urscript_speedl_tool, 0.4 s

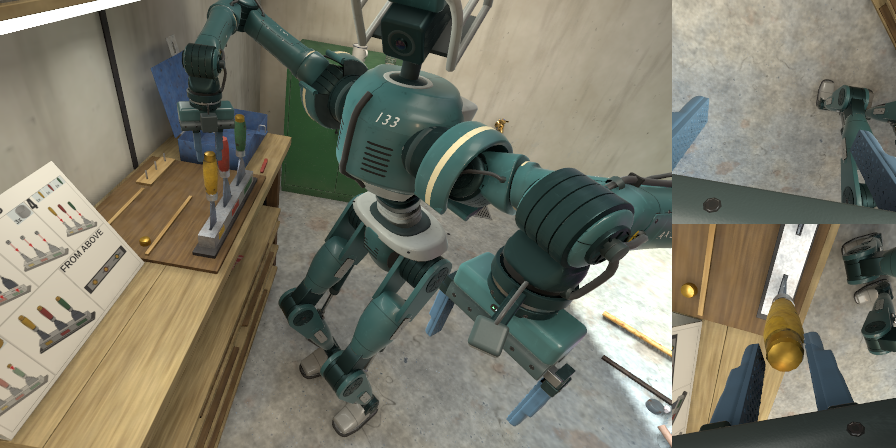R -236 448 785, -1 100 1, 91 0 41, 32. L 204 358 232, 0 100 0, -55 0 83, 110. Base. Camera 1481, 8 61 79, 99 -13 0

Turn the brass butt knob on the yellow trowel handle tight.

speedl(in_tool([0.000, 0.000, 0.000, -0.01, -0.01, -1.90]), a=5) # right
rq_move(172) # right
speedl(in_tool([0.000, 0.000, 0.000, 0.00, 0.00, 0.00]), a=5) # left
rq_move(0) # left
set_base([0.000, 0.000, 0.000])
